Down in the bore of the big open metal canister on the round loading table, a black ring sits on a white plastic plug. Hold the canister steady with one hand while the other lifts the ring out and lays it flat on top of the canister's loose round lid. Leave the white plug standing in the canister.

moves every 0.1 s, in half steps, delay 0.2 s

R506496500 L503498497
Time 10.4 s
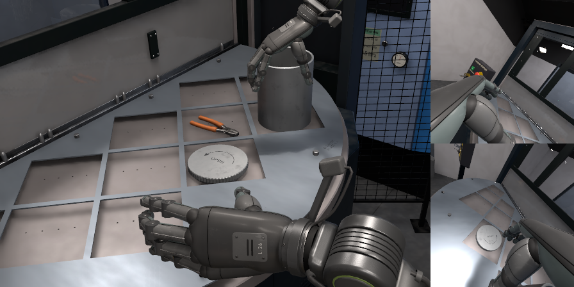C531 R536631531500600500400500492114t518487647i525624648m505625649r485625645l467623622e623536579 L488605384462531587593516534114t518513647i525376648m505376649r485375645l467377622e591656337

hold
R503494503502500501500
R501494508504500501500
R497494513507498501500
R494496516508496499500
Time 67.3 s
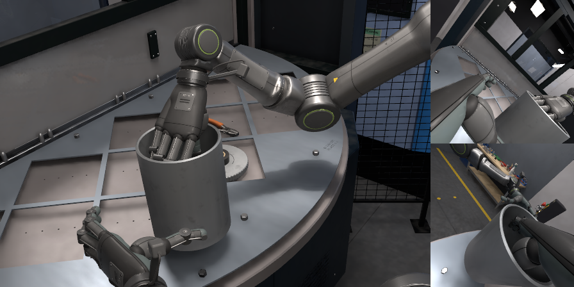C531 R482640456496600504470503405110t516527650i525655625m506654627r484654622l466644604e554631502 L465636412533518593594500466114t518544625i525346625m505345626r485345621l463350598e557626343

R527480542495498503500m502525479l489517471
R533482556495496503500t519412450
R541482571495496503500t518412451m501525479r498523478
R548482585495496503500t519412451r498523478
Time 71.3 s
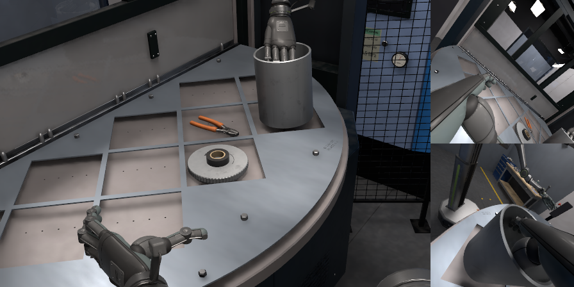C531 R546653591495600503495503400110t518527650i525655625m505654627r486655622l465644604e621586581 L465636412533518593594500466114t518544625i525346625m505345626r485345621l463350598e556626343

R514506499
R513508501l488512482
R509508502t518412450
Rt517412451r494525475l488512483
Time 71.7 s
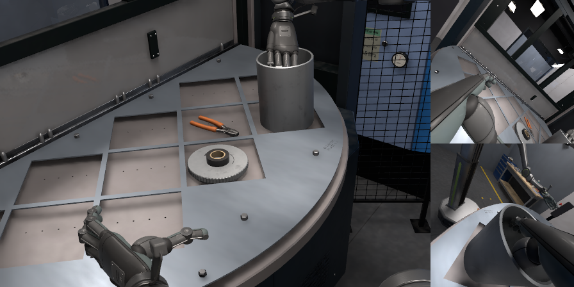C531 R548656591494600503496502400110t517527650i525655625m504654627r486655622l465644604e622588581 L465636412533518593594500466114t518544625i525346625m505345626r485345621l463350598e556625343

Rt517412450m496523482l489513483
Rt518412450l489512484
R504504501t516412450l488511486 L504496501
Rt516412450m497522482l488510486
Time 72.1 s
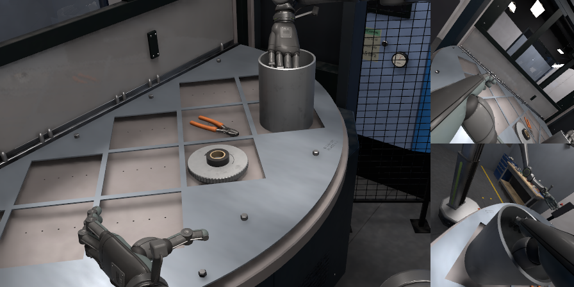C531 R548657591494600503496503400110t518527650i525655625m503655626r486655622l465644603e622589580 L465636411533517593594500466114t518544625i525346625m505345626r485345621l463350598e556625343

Rt517412450
Rm498521482r493524475l488510486
Rl488510487
Rm499521483l488510488
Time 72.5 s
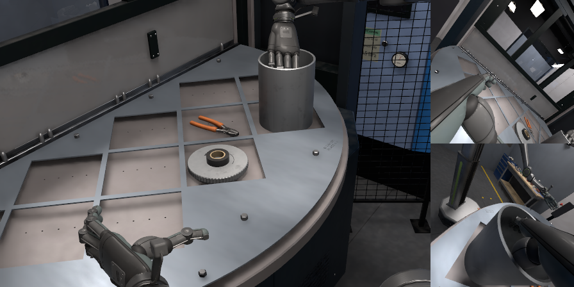C531 R548657591494600503496503400110t518527650i525655625m503656627r486655622l465644603e622589580 L465636412533518593594500466114t518544625i525346625m505345626r485345621l463350598e556625343

Rl488509489
Rr492524476
R506504500m500521483
Rt516412451
Rr491524476
Rt517412450m501520483
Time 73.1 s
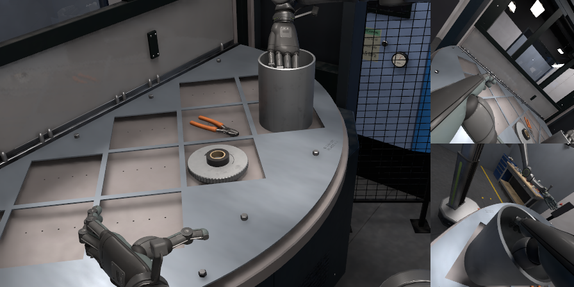C531 R548657591494600503496502400110t518527650i525655625m503655627r486655622l465644604e621589580 L465636412533518593594500466114t518544625i525346625m505345626r485345621l463350598e556625343

Rt516413450
R505502497t509423471i500497503m501508495r495511493l493505495
R505500491t503438484i500493506m502497504r498499503l498501500
R505498486t500445488i500490509m501492508r498493508l500498503
R505498483t500453490i500490509m501492508r498492508l500497503
R506500481t501459490i500489509m500494507r498492507l499497503
R504496480t503465493i500489508m500496506r498493506l499497503
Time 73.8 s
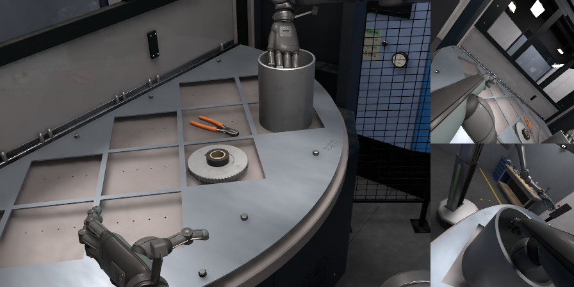C531 R548656589494600499495499400110t517518651i525648631m505644634r488647628l467637611e621589580 L465636411533517593594500466114t518544625i525346625m505345626r485345621l463350598e556625343

R504494480t504470495i500489507m500496505r498494506l498496503
R503494481t505475497i500489507m500496505r498494505l497496504
R505494483t506482498i500489506m500496504r498494505l497496504
R505494486t505491498i500489504m500495502r498493503l497495504
